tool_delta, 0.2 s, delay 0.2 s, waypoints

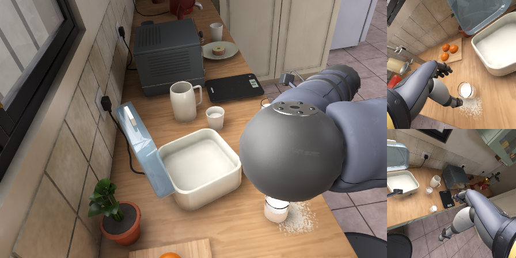R 308 158 623, 0 100 0, -79 0 62, 96, tips 15 -12 123, 21 106 124, 4 106 125, -13 107 122, -28 104 102. L 137 492 381, 0 100 0, 84 0 54, 79, tips 15 0 125, 21 -94 126, 4 -94 125, -12 -95 122, -28 -95 107. Camera 1548, -7 66 75, 99 11 0

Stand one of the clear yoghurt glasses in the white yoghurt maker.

R501499500 L499500508500500500501t500501500i500500500m500500500r500500500l499500500
